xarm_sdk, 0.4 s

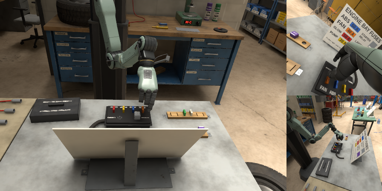R 560 306 114, 0 0 -100, 99 10 0, 25, tips 20 26 149, 20 88 150, 8 52 90, -13 49 79. Camera 1318 279 665, -83 0 -56, -5 100 7
arm.set_servo_cartesian([559.5, 306.3, 114.5, 179.9, 0.2, 95.8])
arm.set_gripper_position(185)
arm.move_thumb(19.6, 25.7, 148.6)
arm.move_index(19.5, 87.7, 150.2)
arm.move_middle(8.1, 52.1, 89.7)
arm.move_ring(-13.4, 48.7, 79.4)

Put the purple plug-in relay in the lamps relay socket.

arm.set_servo_cartesian([580.0, 406.6, 114.7, 179.9, -0.1, 96.5])
arm.set_gripper_position(182)
arm.move_thumb(19.5, 25.8, 148.7)
arm.move_index(19.5, 86.9, 150.1)
arm.move_middle(8.1, 52.2, 89.9)
arm.move_ring(-13.5, 48.7, 79.5)
